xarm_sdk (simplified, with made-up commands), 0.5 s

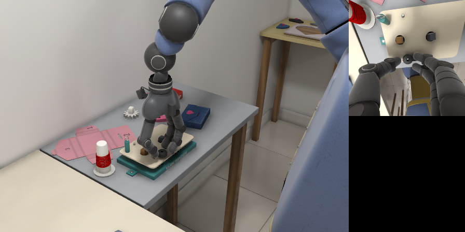R 499 138 71, 0 -1 -100, -19 -98 1, 29, tips 0 -26 176, 15 25 178, -15 25 178. Camera -22 822 653, 50 -71 -49, -82 -58 1
arm.set_servo_cartesian([498.9, 138.3, 71.5, 179.6, -0.1, -11.0])
arm.set_gripper_position(160)
arm.move_thumb(0.0, -26.1, 176.3)
arm.move_index(15.2, 25.2, 178.1)
arm.move_middle(-15.2, 24.9, 178.0)

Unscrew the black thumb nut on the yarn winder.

arm.set_servo_cartesian([501.6, 136.5, 72.0, 180.0, -0.2, -67.6])
arm.set_gripper_position(161)
arm.move_thumb(0.0, -25.5, 176.6)
arm.move_index(15.2, 25.6, 178.5)
arm.move_middle(-15.2, 25.2, 178.1)
